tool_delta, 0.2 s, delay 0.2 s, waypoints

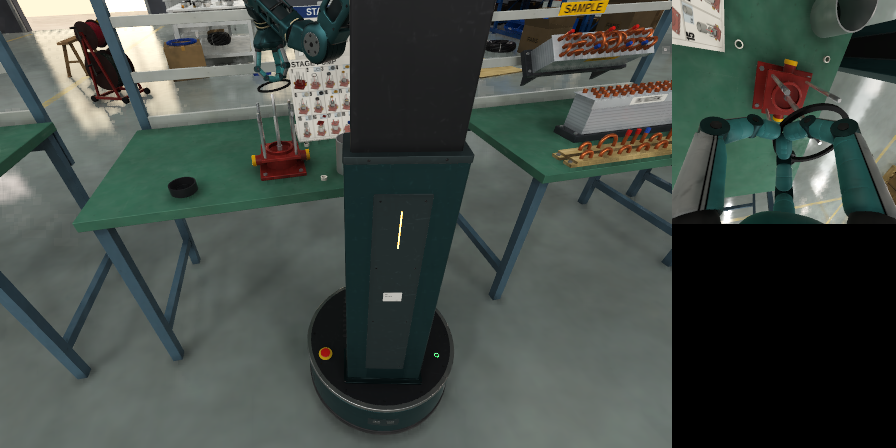R -195 288 1102, 9 97 -23, -11 -22 -97, 4, tips 0 -13 136, 8 4 137, -7 4 137. Base. Camera 1328, -2 62 79, 100 3 0

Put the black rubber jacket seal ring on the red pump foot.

R484524512504495467496t500503499i495497496m505497496 B500500500
